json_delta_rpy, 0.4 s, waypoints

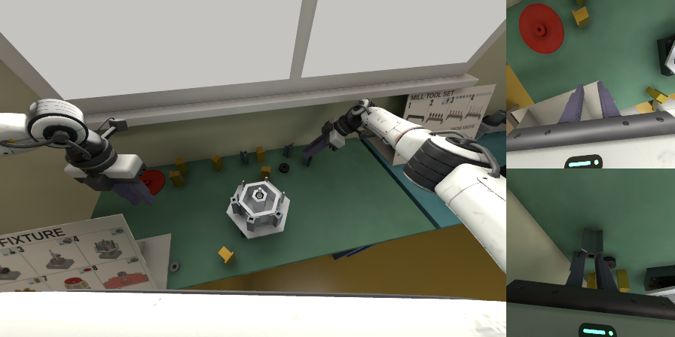R 652 -222 69, 11 49 -87, -97 23 1, 21. L 363 315 175, 0 0 -100, 0 -100 0, 31. Base. Head 1 52. Camera 145 1 603, 62 1 -79, 2 -100 0

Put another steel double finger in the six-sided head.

{"right": {"position": {"x": -71.8, "y": 110.1, "z": 81.4}, "rotation": {"roll": -0.6, "pitch": -1.0, "yaw": -14.0}, "grip": 0.00}, "left": {"position": {"x": 0.0, "y": 0.1, "z": 0.0}}}
